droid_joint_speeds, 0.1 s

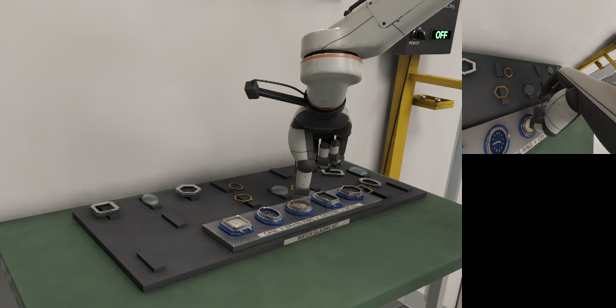R joints -52 29 103 -66 58 94, 525 388 43, 0 -1 -100, 91 -41 0, 11, tips 25 44 155, 25 88 157, 9 64 89, -14 61 79, -32 59 72. Torso joints 522. Base. Camera -234 758 370, 91 -28 -30, -28 -96 5

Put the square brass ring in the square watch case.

[-0.32, -0.08, 0.13, -0.05, -0.69, -0.33, 1.00, 0.000, 0.000, 0.000, 0.000, 0.000, 0.000, 0.000, 0.000, 0.000, 0.000, 0.000, 0.000, 0.000, 0.000, 0.000, 0.000, 0.000, 0.000, 0.00]
